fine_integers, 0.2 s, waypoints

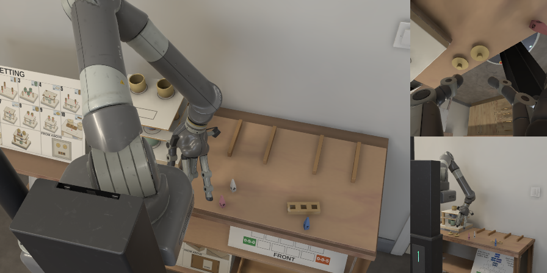R 356 30 127, -29 29 -91, -70 -71 0, 48, tips 0 -43 176, 30 125 157, 0 29 178, -30 120 161. Camera -404 -336 1302, 60 21 -77, 25 -97 -7
35617,3038,12684,-27001,11076,5880,4849,0,-4322,17580,3034,12506,15652,0,2857,17797,-3034,12006,16108

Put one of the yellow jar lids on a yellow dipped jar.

35629,3039,10270,-27022,11123,5751,3615,0,-3122,17580,3034,12500,15659,0,2680,17799,-3034,12469,15658
